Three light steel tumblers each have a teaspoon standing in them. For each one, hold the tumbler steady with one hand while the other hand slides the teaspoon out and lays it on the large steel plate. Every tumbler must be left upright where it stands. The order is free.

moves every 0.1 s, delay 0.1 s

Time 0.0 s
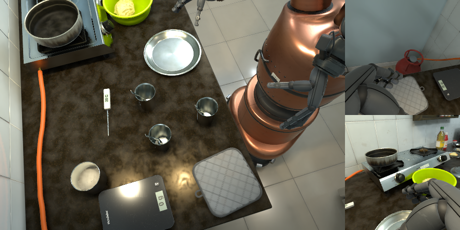C565 R505658417446562443428501569081t513490603i518589604m503590605r489590602e575569462 L554632318418557501474461588081t513510603i518411604m503411605r489410602e653561348

hold
Rm500499500
Ri498500500m500484499r500491501
Ri496500500m500463488r500464495
Ri496500500m501452468r502446473
Ri497500500m502463463r502455456
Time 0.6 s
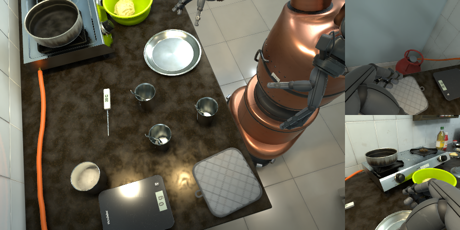C565 R505658417446562443428501569069t513490603i514589604m504554594r489556597e575569462 L554632318418557501474461588081t513510603i518411604m503411605r489410602e653561348

Rm502482471r502478459
Rm501495487r501496477
Rm500498494
Rt500501500i500499500m500500496r500500497
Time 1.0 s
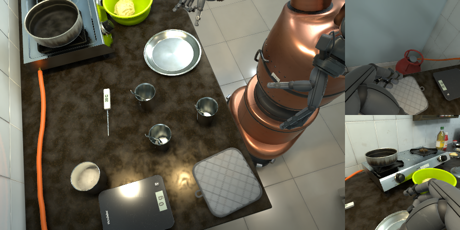C565 R505658417446562443428501569060t513489603i513589604m505536566r492534557e575569462 L554632318418557501474461588081t513510603i518411604m503411605r489410602e653561348

R500500496500499499500t500511501i500489501 L497502501499502500500
R500500490501496498500t500512501i500487501 L492507502498505501500
R500501480502492497500t500515501i500485501 L484514502496508502500
R499502470503489495500t500513500i500487500 L478521504494512502500
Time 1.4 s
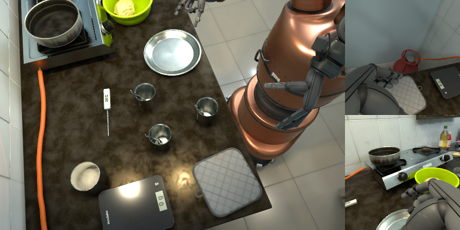C565 R505658414450564441425501566045t513499604i513578605m505537563r491534555e575569461 L552634319418557504479463590081t513510603i518411604m503411605r489410602e651561347

R499503463504486493500t500513500i500487500 L475526506494516502500
R499503460505485492500t500513500i500488500 L475528507493517503500
R499504459505485492500t500511500i500489500 L477529509493517503500
R499505460504485493500t500509500i500495500 L479529511493517503500
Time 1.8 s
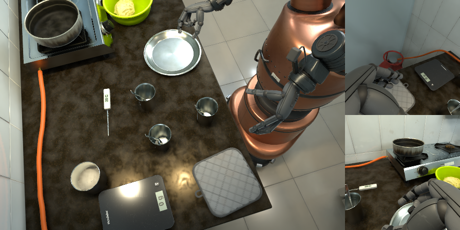C565 R505660396472573437412507548020t513516605i513561605m505537563r491534555e573570454 L540647322419555519504473596081t513510603i518411604m503411605r489410602e634563341

R499507460504485493500t500502500i499496500 L482530512493517503500
R499507459505485492500t500503500 L484531513493517503500
R499507464504487493500t500504499i500494499 L487528512493516503500
R500506471503489495500t501516496i502483495m500500498r500500498 L491523510495513502500
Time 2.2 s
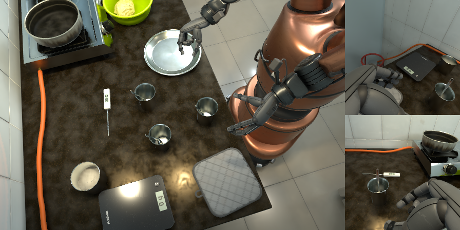C565 R505663379493579439405514529013t513521605i513557605m505537562r491534555e571573443 L533661328423555533528483594081t513510603i518411604m503411605r489410602e620570333

R500506477503491495500t500506499i501494499m500500499r500500499 L494519509496510502500
R500504478502492496500t500498501i500504501m500500501r500500501e505505472 L495518509496509502500
R499503476502492497500m500500501r500500501e492510490 L496519509496509502500
R499506478503492497500e479514507 L497518510496509502500
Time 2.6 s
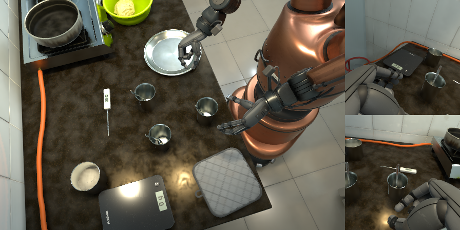C565 R506666368505581442403519517008t513525604i513554605m505537562r491534555e571576433 L531669331427555541542489590081t513510603i518411604m503411605r489410602e612577328

R499507480503492496500e474517512 L497518510496509501500
R500507479502491495500 L497519510496510501500
R501507475502490495500 L498523511496511502500
R500507475502490495500 L499524512495511502500
